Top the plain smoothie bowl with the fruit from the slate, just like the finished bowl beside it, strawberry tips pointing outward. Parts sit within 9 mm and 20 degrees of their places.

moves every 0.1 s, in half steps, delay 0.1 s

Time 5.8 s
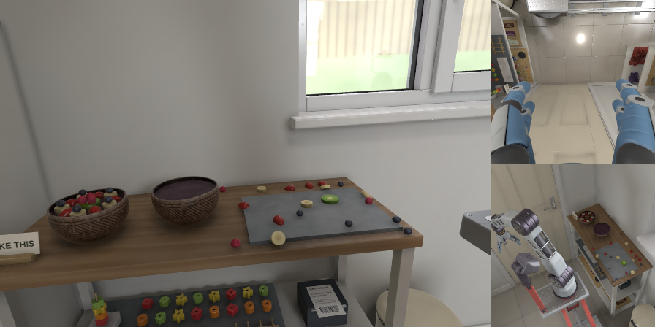C517 R485490219499600500509500400126t518426647i518574647m482574647r482426647e555385268

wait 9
R501498503
R505494518t500504500i500496500m500496500r500504500
R512488536t500507500i500493500m500493500r500507500
R519486562500502500500t500510500i500490500m500490500r500510500
R528488582501504498500t500510500i500490500m500490500r500510500
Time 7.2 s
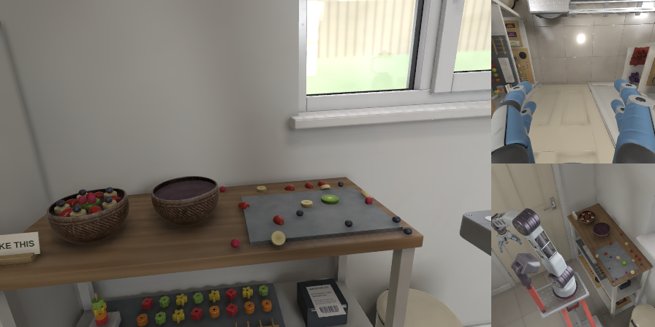C517 R487488224499600499509500400121t518431647i518568647m482568647r482432647e559383272

R532490597501506498500t500509500i500489500m500489500r500511500
R534494602501506498500t500507500i500489500m500489500r500511500
R535500605502506496500t500505500i500489500m500489500r500511500
R533502604502506496500t500505500i500489500m500489500r500511500
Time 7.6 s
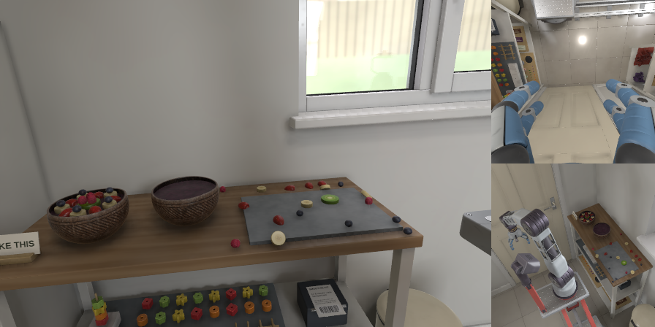C517 R493486245500600499505499400097t518442647i518555647m482555647r482445647e571379282

R533504604502506496500t500506500i500496500m500496500r500504500
R533506604502508496500t500507500i500496500m500496500r500504500
R533508604502508496500t500508500i500497500m500497500r500503500
R533508604502508496500t500504500i500488499m500488499r500512499
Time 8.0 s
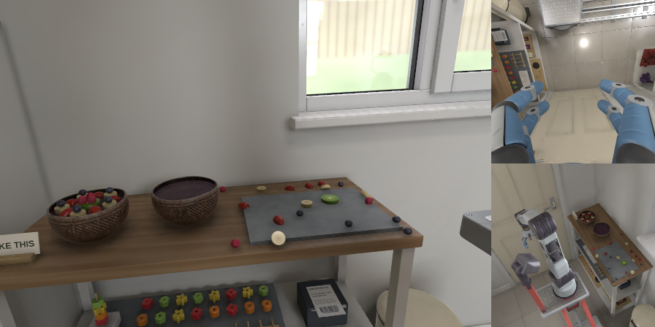C517 R501487267503600499500499400082t518450647i518548647m482548647r482452647e580378288

R533508604502508496500t500498500i500500499m500500499r500500499
R533510604502510496500t500499500i500501500m500501500r500499500
R533512604502510496500t500501500i500501500m500501500r500499500
R531512603502510496500t500504499i500501500m500501500r500499500
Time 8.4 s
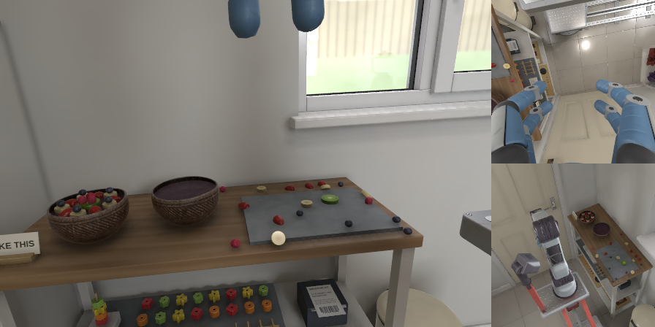C517 R508489290505600499493499400078t518451647i518545647m482545647r482455647e587378289

R530512605502510496500
R532514606502508496500t500502500
R530516605502508496500
R531516603502510496500
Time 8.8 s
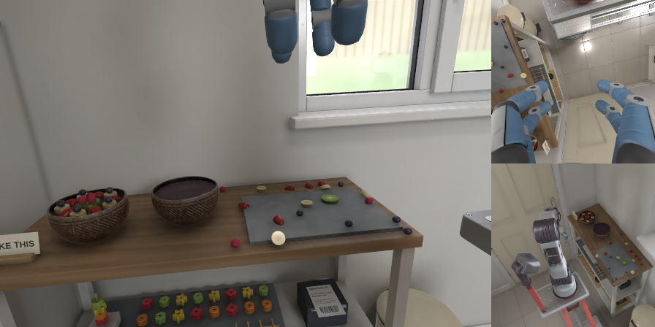C517 R515492312508600498487499401074t518455646i518545646m482545646r482455646e585378289

R530514605502510496500
R532514606502508496500
R530518605502508496500
R530518605502508496500
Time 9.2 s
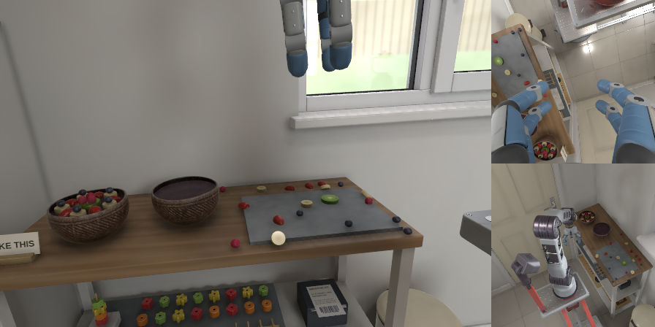C517 R521495332509600497481499402074t518455647i518545646m482545646r482455646e581378292

R529518607502508496500
R529518607502506496500
R530520605502506496500
R530520605502506496500
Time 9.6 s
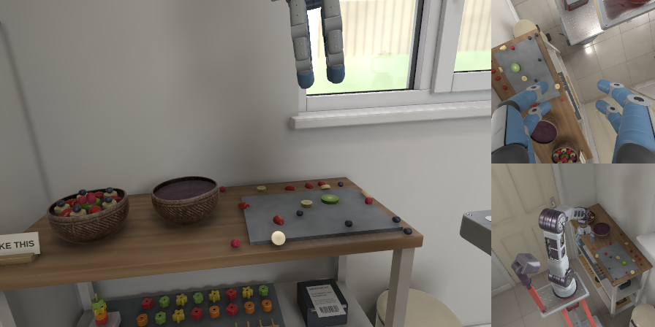C517 R528499354511599496475499403074t518455647i518545646m482545646r482455646e573380301

R529520602501504498500
R526522594501504498500
R521518576
R514514555
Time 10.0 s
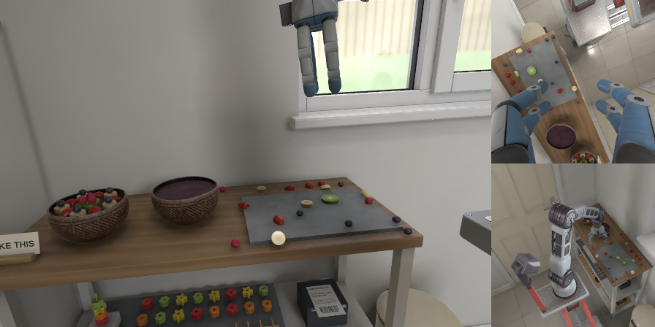C517 R536504378513599495471499404074t518455647i518545646m482545646r482455646e567384318

R509506528
R502502510
hold
hold
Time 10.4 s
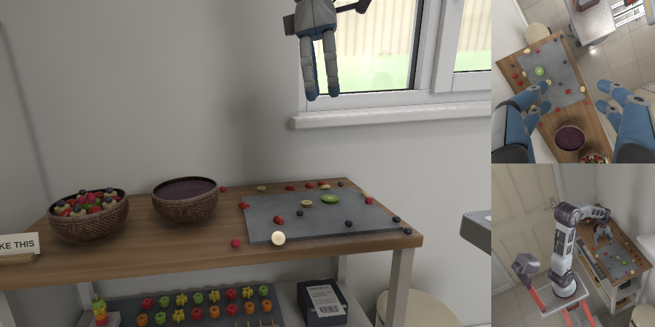C517 R537505383513599496471500404074t518455647i518545646m482545646r482455646e567385321

hold
R502490514501506503500t500501500i500498499m500498499r500502499
R503484530502514505500t500505495i500494494m500494494r500506494
R506490558504526511500t500508490i500491489m500491489r500509489
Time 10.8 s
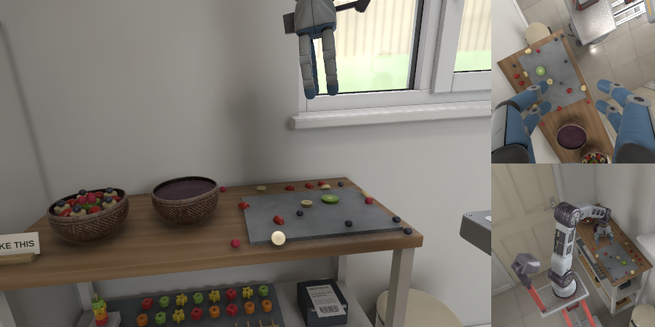C517 R537503386511599496467500406070t518456646i518542645m482542645r482458645e567385321

R507504579508540517500t500510486i500490486m500490486r500510486
R507518588512550521500t500510488i500490489m500490489r500510489
R505530584517556521500t500509493i500490494m500490494r500510494
R504538580519558520500i500490498m500490498r500510498
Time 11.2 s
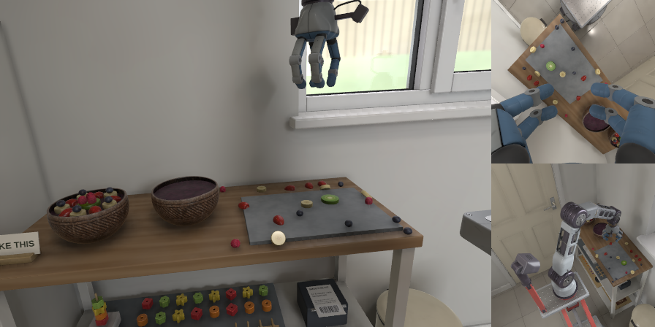C517 R538507404497600503436500423044t518469632i518530631m482530631r482470631e569388331

R504542575522560519500t500504499i500494499m500494499r500506499
R504544571525560518500t500504500i500495500m500495500r500505500
R506546567526560515500t500505500
R509546562526556510500t500500499i500497500m500497500r500503500
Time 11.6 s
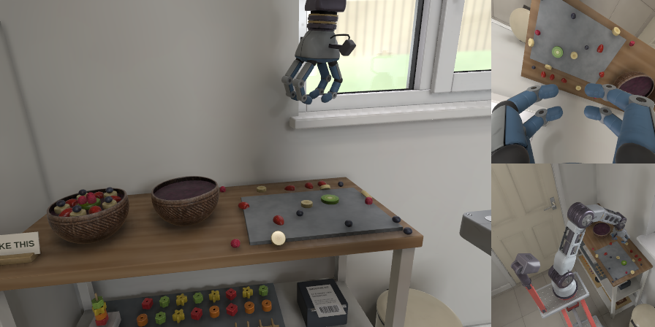C517 R539516420489597522409500458032t518475631i518523631m482523631r482477631e569392339

R509544555523550507500t500501500i500499500m500499500r500501500
R509540546521542503500i500499500m500499500r500501500
R510536540519534502500t500504499i500495498m500495498r500505498
R508532535515528501500t500503500i500501500m500501500r500499500
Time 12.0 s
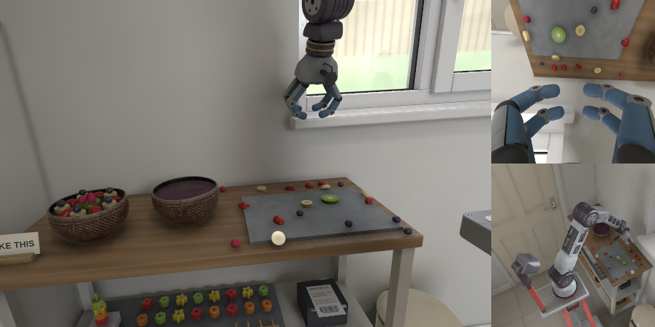C517 R542524431496592539401500488029t518476631i518521630m482521630r482479630e566397346

R508530530513524502500i500501500m500501500r500499500
R506530529513522500500
R508534530512522499500
R509550537509520500500
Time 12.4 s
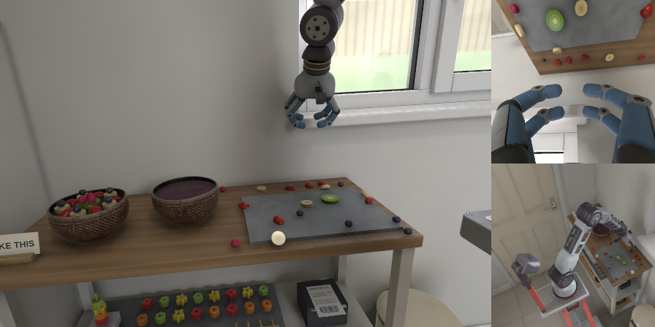C517 R543530437501589546400500503027t518478631i518521630m482521630r482479630e563400350

R513570548509516500500
R513592552
R510606553504504500500
R509608546
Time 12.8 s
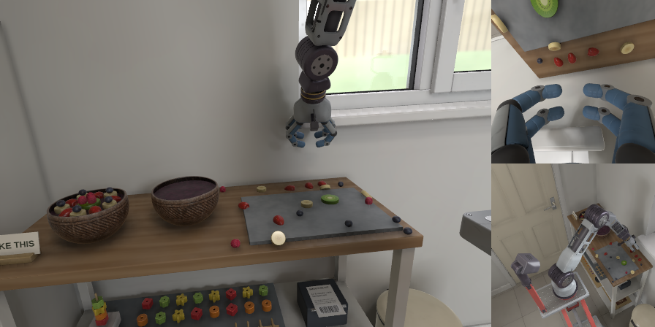C517 R546547446506587549401500512027t518478631i518522630m482522630r482479630e560412362

R508602539
R506584529
R503562521
R501532512
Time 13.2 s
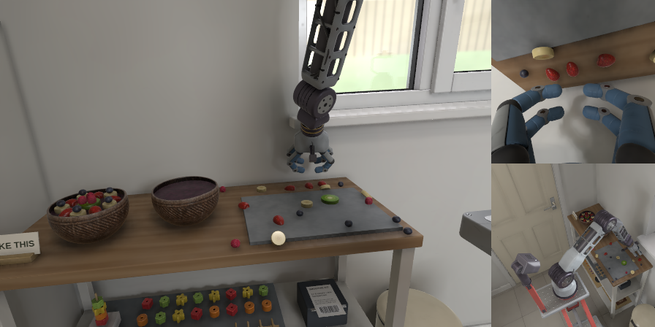C517 R547569454506587549401500513027t518478631i518522630m482522630r482479630e558432377

R500512504
hold
hold
R501514503500496500500
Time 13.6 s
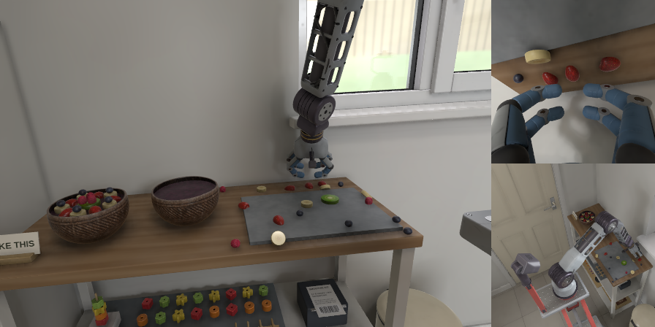C517 R547570455506587550401500513027t518478631i518522630m482522630r482479630e557434378

R500530504500494500500
R501534507500494500500
R500528509
R500520509
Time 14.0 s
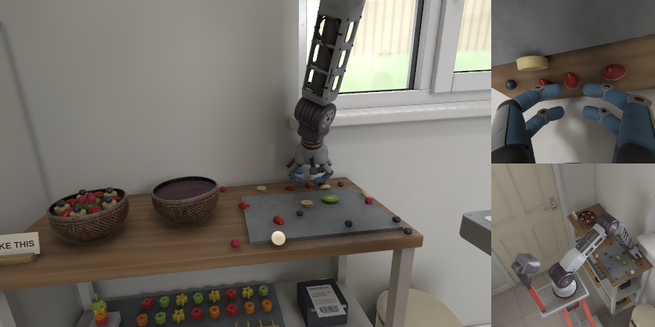C517 R547577456505587550400500509027t518478631i518522630m482522630r482479630e558439381

R499512506
R501504503
hold
hold
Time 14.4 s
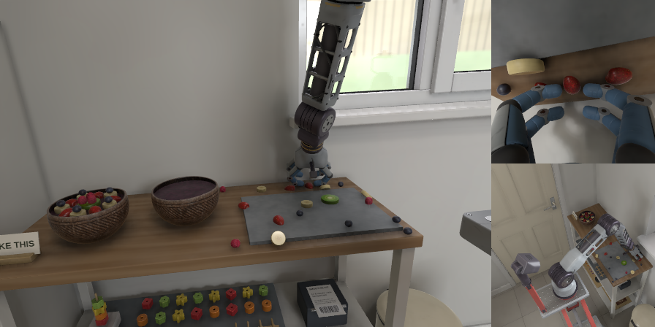C517 R547578457505587550400500509027t518478631i518522630m482522630r482479630e558441382

Rt500502500i500499500m500499500r500501500
Rt500505500i500495500m500495500r500505500
Rt500505500
Rt500504500i500495500m500495500r500505500
Rt500503500i500495500m500495500r500505500
Ri500496500m500496500r500504500
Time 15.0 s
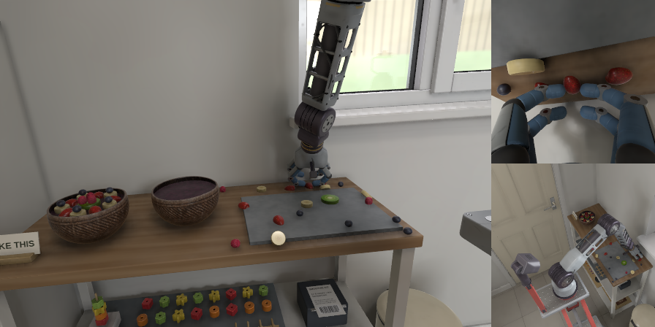C517 R547578457505587550400500509018t518483631i518517630m482517630r482483630e558441382

Rt500499500i500499500
Rt500500499i500497499m500498499r500502499
Ri500497498
Rt500502499i500496499m500497499r500503499
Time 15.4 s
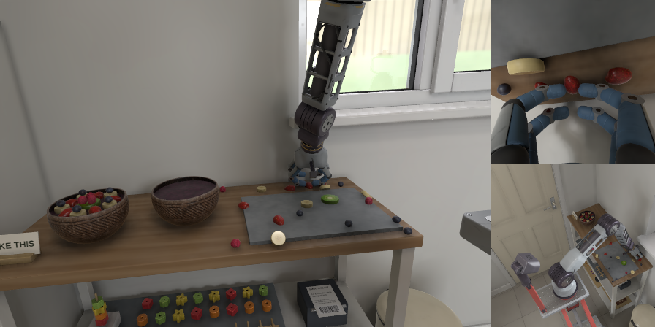C517 R547578457505587550400500509016t518483631i518515631m482513630r482487630e558441382

R501496498t500503499
R501482489
R494466480t500503499i500496499
R477448469500502500500t500503499i500495498m500499500r500501500
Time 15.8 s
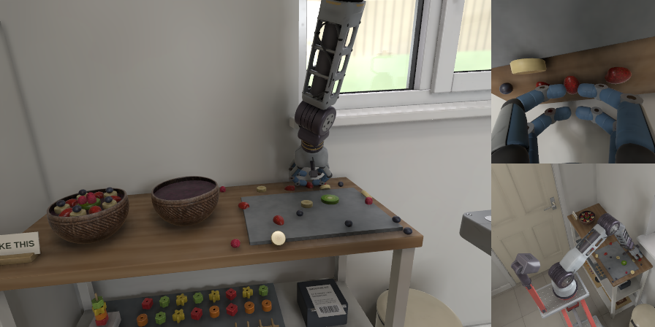C517 R547576455505587550400500509015t518484631i518514631m482511629r482489629e557437380

R457440460500508500500
R438440453500512500500
R425450449498516499500
R416458449498520499500
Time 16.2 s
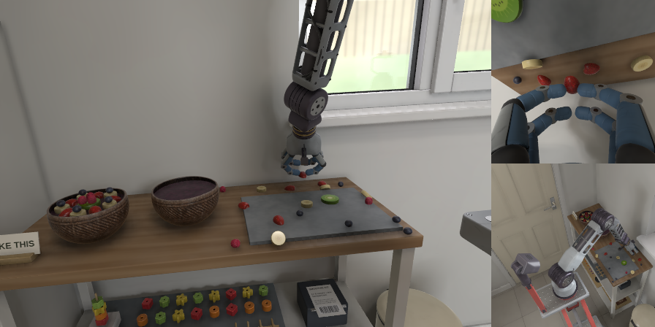C517 R537563446508586550401500515014t518484631i518514631m482510629r482490629e549426370

R411464449500522500500
R409470450499524502500
R406476451499526502500
R405480453500528500500
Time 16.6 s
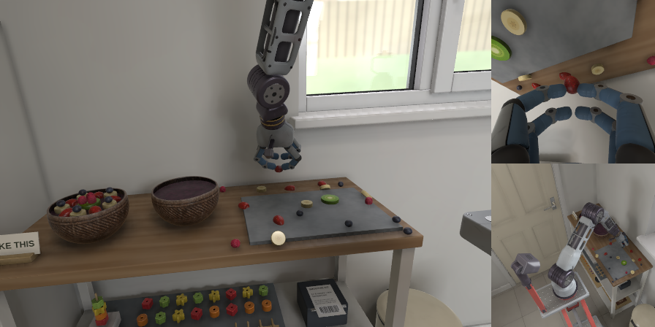C517 R518556436515587548405499532014t518484631i518514631m482510629r482490629e536423360

R404484450498528499500
R404488450498526499500
R403488452500526500500
R402490454500526500500
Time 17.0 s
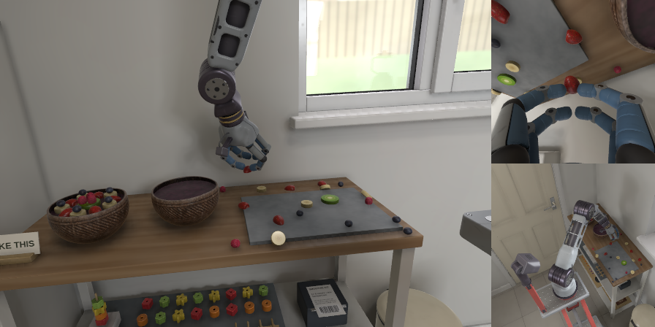C517 R498553425525587543413500550014t518484631i518514631m482510629r482490629e523426352

R402494454500524500500
R402496454500522500500
R405498453499520502500
R408500456499516502500
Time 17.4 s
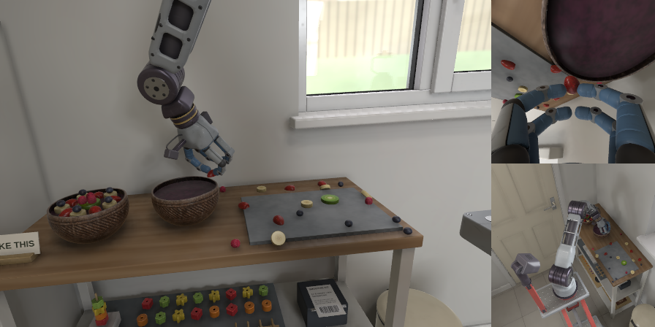C517 R479551416532586539422500563014t518484631i518514631m482510629r482490629e513432348

R417500461500514500500
R435502469
R456502477500504500500
R476502489
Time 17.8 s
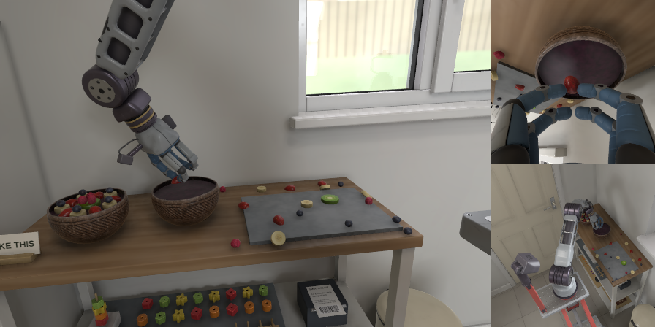C517 R461551407535587535429500570014t518484631i518514631m482510629r482490629e503443342

hold
R500500500
hold
R500502500
R499516497502502501500
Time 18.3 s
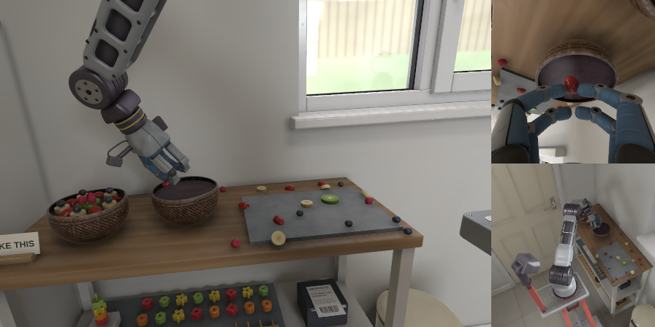C517 R459551406536587535430500571014t518484631i518514631m482510629r482490629e503443342

R498532495
R498538495
R497530496
R499522497
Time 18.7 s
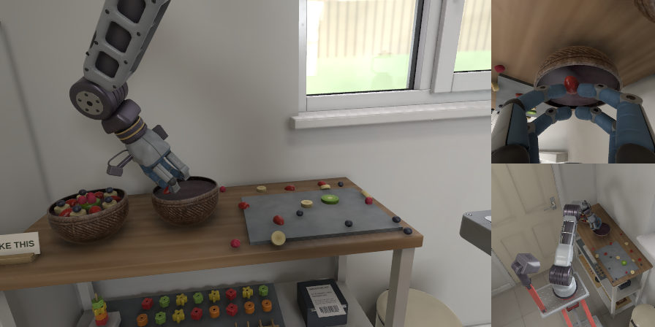C517 R459557405536586535430500572014t518484631i518514631m482510629r482490629e501447342

R500514500t500502499i500497499
Rt500501500i500499500
Rt500499500i500501500
R500500500m500501500r500499500
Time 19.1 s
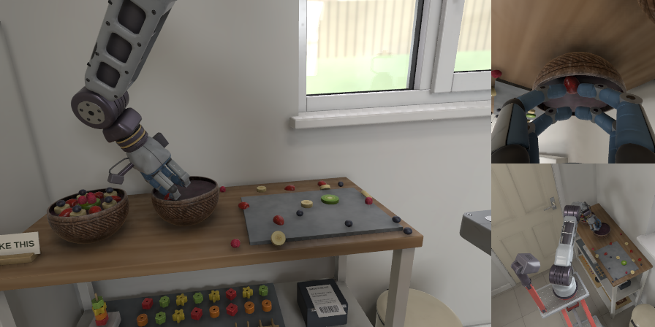C517 R459560405536587535430500572014t518484631i518514631m482510629r482490629e500449342

Rt500498500i500502500m500502500r500498500
Rt500497500i500504500m500507501r500493501
Rt500495500i500507500m500510501r500490501
Rt500497499
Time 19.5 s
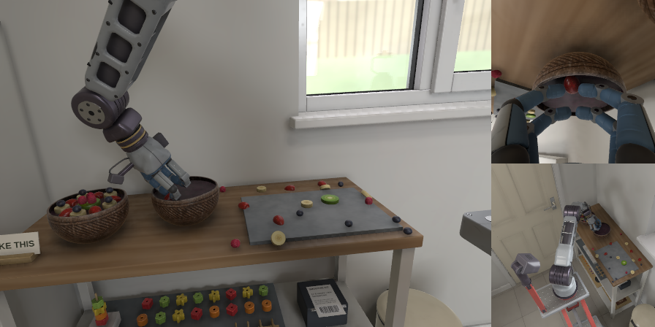C517 R459560405536587535430499572019t518481631i518516631m482513630r482487630e501449342

hold
hold
Ri500500499
Rr500499500
Rm500501500
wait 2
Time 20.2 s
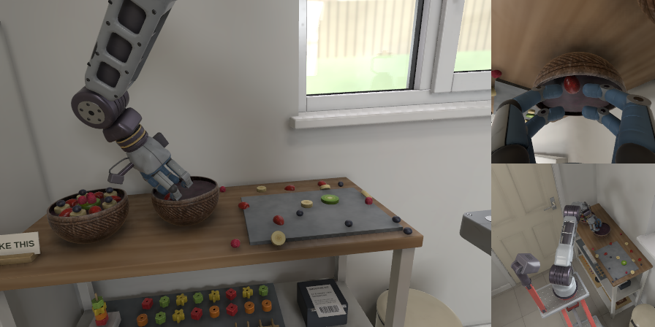C517 R459560405536587535430500572026t518479630i518521630m482521630r482479630e501449342

Rt500498500i500502500m500502500r500498500
Rt500498501
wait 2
R501484498
R507468499499498502500i500499500m500499500r500501500
R535466497492488507500t500501500
R567478494485476513500
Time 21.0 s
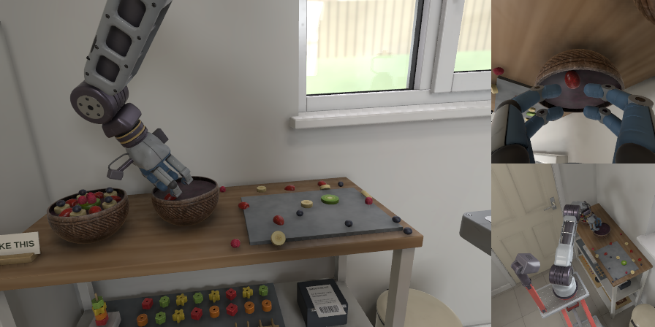C517 R460556405534587535429499570029t518477631i518522630m482523630r482477630e504441342

R585492489476464518500
R585508485468456520500
R578516486466454520500
R567516485468458516500
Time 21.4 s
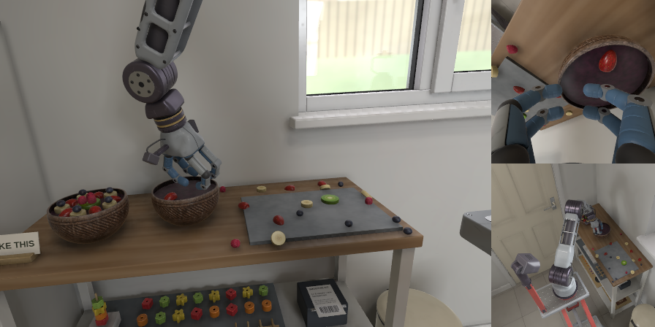C517 R476555402513596525412500548028t518478631i518522630m482522630r482478630e519424346

R558516485470460512500
R555516486470460508500
R558518485468460507500
R565520484464458505500
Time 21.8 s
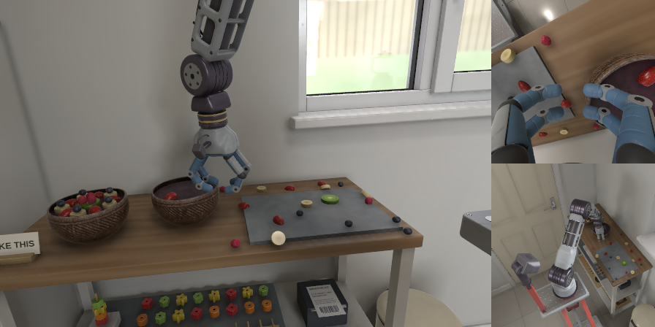C517 R489559398501600505402500520028t518478631i518522630m482522630r482478630e529421353

R574520484463454503500
R582522481462452500500
R588524482464456496500
R586526487469464494500
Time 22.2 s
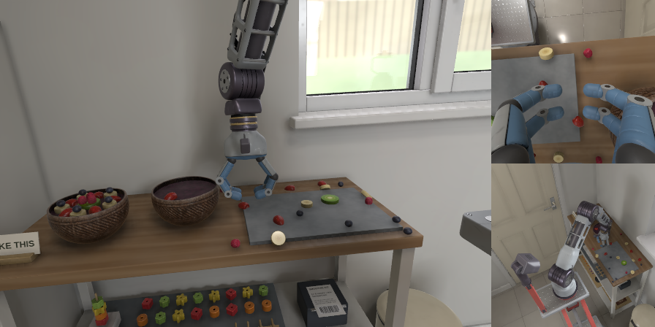C517 R506564394502598479401500488027t518478631i518522630m482522630r482478630e536426363

R568522492480476495500
R547516494488486497500
R522508495
R507504499498498499500
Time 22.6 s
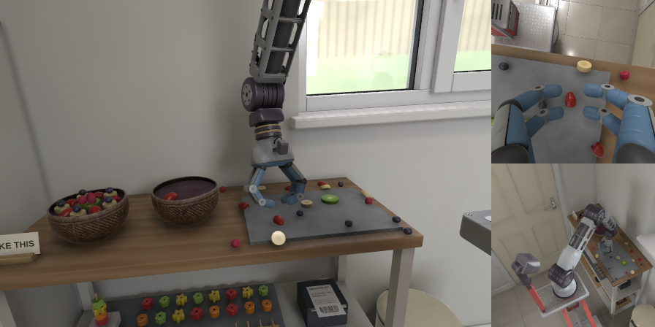C517 R519568392509594467404500472027t518478631i518522630m482522630r482478630e539429367

R500500500
hold
R498502499
R499518497
